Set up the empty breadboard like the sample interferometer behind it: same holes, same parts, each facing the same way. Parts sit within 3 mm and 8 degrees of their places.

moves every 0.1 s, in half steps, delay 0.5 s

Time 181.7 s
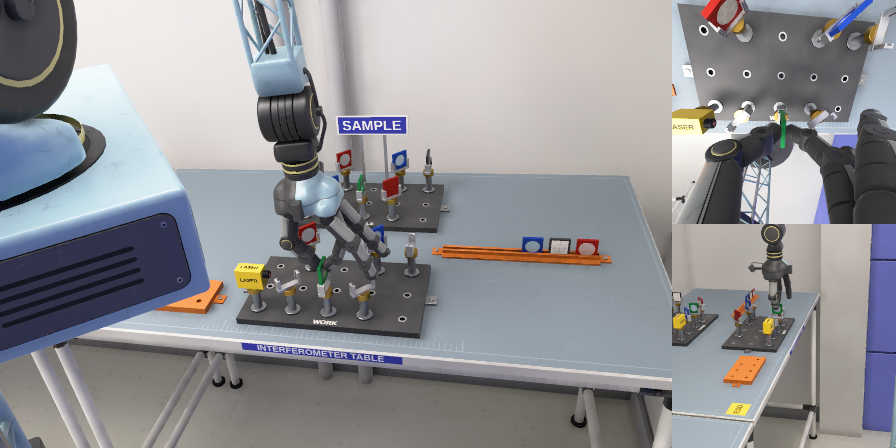C531 R476653467507600499597493477000t500486675i530606672m500509678r470594676e460470456

Rt500499500i500500501
Rt500499500m500500499
R500496500t500497500i500499501m500502500
R500492500t500492500i500508495m500509500r500510495
R500482500t500489500i500516489m500513500r500519489
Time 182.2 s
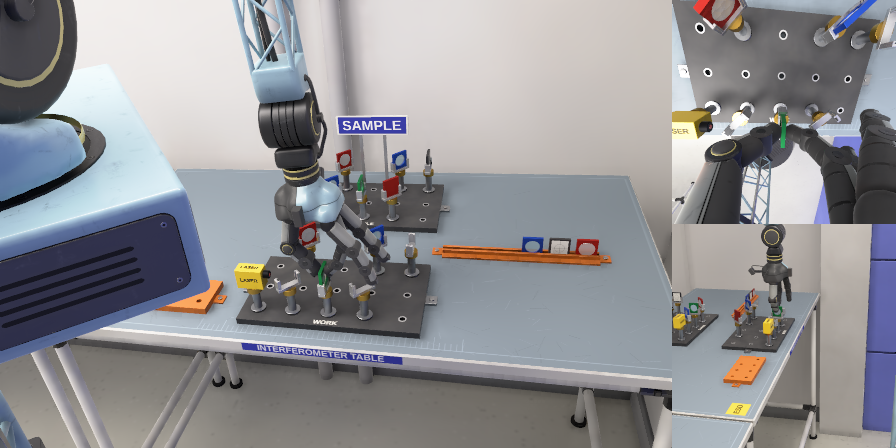C531 R476656467507600499597493477003t500485676i530606672m500511678r470594676e460472457

R500470500500498500500t500492500i500512491m500510500r500520489
R510454504500490500500t500496500i500514489r500519487
R523444507500480500500i500512491r500512491
R550450516500472500500i500512491r500509493
R574468523500466500500i500508493r500506495
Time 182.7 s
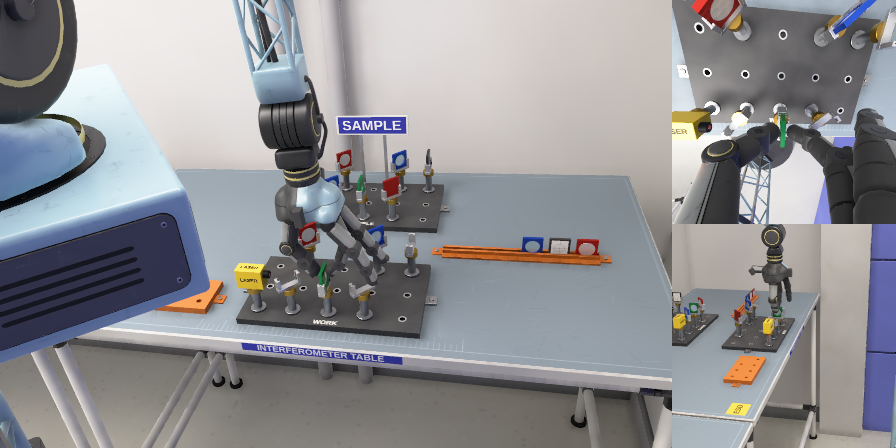C531 R476656467507600499597493477012t500480676i530606672m500516678r470598674e460472457

R592492529499462501500i500504496
R600506533499460501500i500502498e604518467
R601516534500460500500i500504497r500503497e606530466
R601520534500460500500e601534465
R600520533500460500500i500503497
